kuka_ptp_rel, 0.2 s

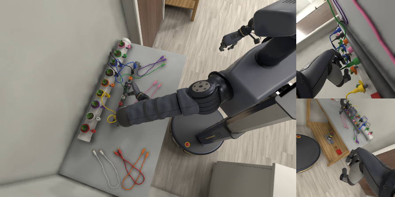R joints 51 89 -92 126 94 -28 -49, 308 -279 140, 0 0 -100, 34 94 0, 12, tips 18 28 107, 18 66 108, 6 44 74, -10 41 66, -21 39 60. L joints 53 62 -123 99 -50 -78 62, 475 441 97, 63 75 -18, -76 64 0, 7, tips 18 -31 106, 18 -63 108, 6 -43 74, -10 -39 65, -22 -39 58. Torso joints 780. Base. Camera -9 483 1106, 30 -13 -94, -54 -84 -5

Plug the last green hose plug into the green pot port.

R: PTP_REL {A1 -0.13, A2 -0.13, A3 -0.12, A4 -0.13, A5 -0.12, A6 0.21, A7 -0.04}
R: GRIP(11.4)
L: PTP_REL {A1 0.85, A2 0.69, A3 -1.10, A4 4.90, A5 1.00, A6 -2.85, A7 -2.66}
L: SET_ring({ring_x 0.1, ring_y -1.1, ring_z 0.9})
SET_torso({t1 1.5})
